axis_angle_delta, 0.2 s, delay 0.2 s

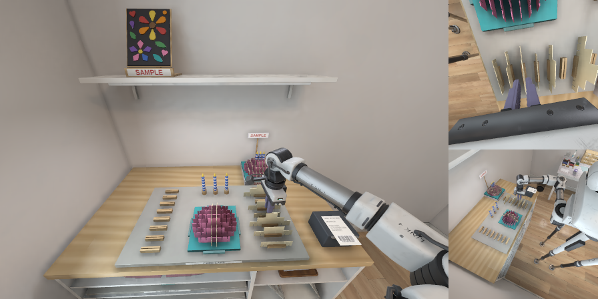R 655 -193 135, 0 0 -100, 100 9 0, 12. Base. Camera 261 -3 620, 87 -3 -49, -4 -100 0

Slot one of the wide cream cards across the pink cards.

position: -0.1 -1.8 -1.6; rotation: -0.03 0.01 -1.00 5.0
base: 0.0 0.0 0.0
